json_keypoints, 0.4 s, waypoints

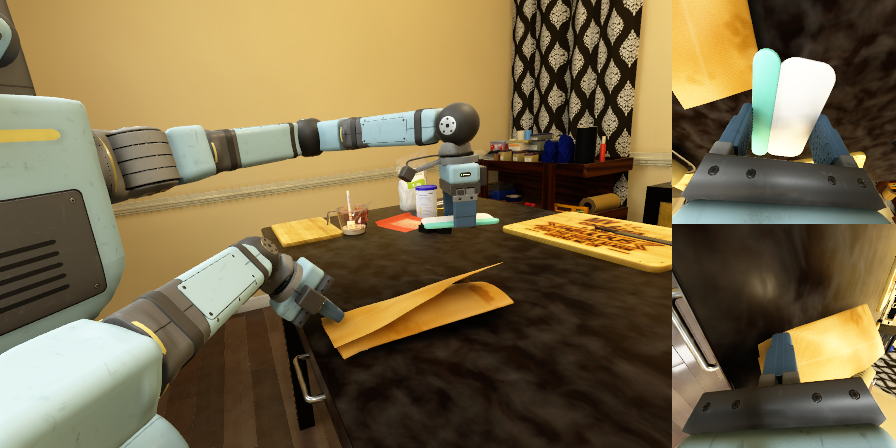R 364 368 16, 41 56 -72, 42 59 69, 0. L 544 585 139, 1 1 -100, -39 92 0, 68. Camera 645 -96 310, -47 85 -24, 88 46 -10
{"right": {"points": [314.2, 301.3, 102.6, 359.3, 362.2, 9.1, 367.7, 373.9, 22.9]}, "left": {"points": [543.2, 583.9, 258.7, 526.8, 625.5, 138.9, 560.9, 544.1, 138.5]}}

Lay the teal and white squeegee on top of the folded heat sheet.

{"right": {"points": [316.5, 302.6, 94.3, 360.6, 362.2, -0.6, 369.2, 374.1, 12.9]}, "left": {"points": [534.0, 477.2, 247.8, 511.0, 506.5, 127.7, 557.9, 447.9, 127.8]}}
